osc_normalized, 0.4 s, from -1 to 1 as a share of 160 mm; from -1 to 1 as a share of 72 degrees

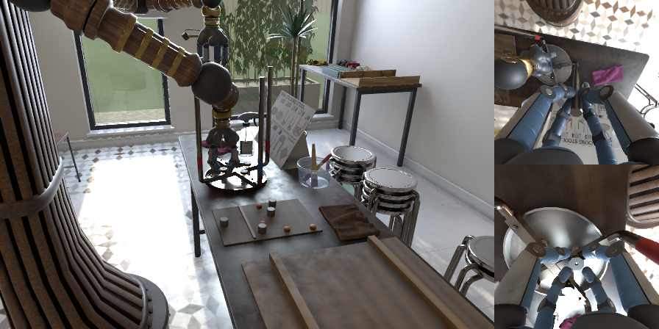R 572 139 69, 0 0 -100, -55 83 0, 40, tips 0 -31 178, 30 -1 178, 0 29 177, -29 0 178. L 571 314 423, 0 0 -100, -82 57 0, 14, tips 0 16 179, 17 0 179, 0 -17 180, -17 0 179. Base. Camera 301 -1199 685, 24 88 -40, 96 -26 1

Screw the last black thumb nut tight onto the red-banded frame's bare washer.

[0.002, 0.003, 0.001, 0.002, 0.001, 0.584, 0.52, 0.000, 0.006, 0.005, 0.000, 0.000, 0.000, 0.000, 0.000, 0.000, 0.007, -0.002, 0.004, 0.000, 0.000, 0.000, 0.000, 0.000, 0.000, 1.00, 0.000, 0.000, 0.000, 0.000, 0.000, 0.000, 0.000, 0.000, 0.000, 0.000, 0.000, 0.000, 0.000, 0.000, 0.000]
